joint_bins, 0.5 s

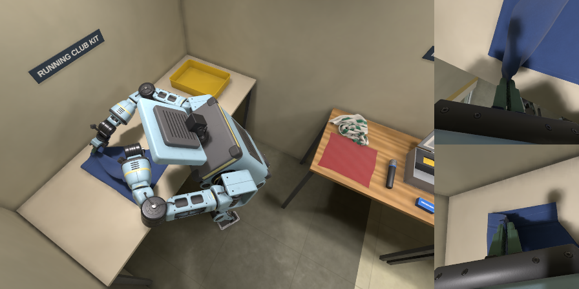R joints 128 49 -107 83 68 -44 88, 721 -341 79, 66 4 -75, -49 -74 -47, 6. L joints 137 6 -92 95 -81 100 -133, 456 -7 160, 10 20 -97, -65 -73 -22, 4. Torso joints 344. Base. Camera 249 570 1204, -18 -52 -83, -94 33 0

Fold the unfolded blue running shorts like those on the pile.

128 95 127 110 136 132 124 16 129 156 128 154 132 130 143 0 127 131 121 110
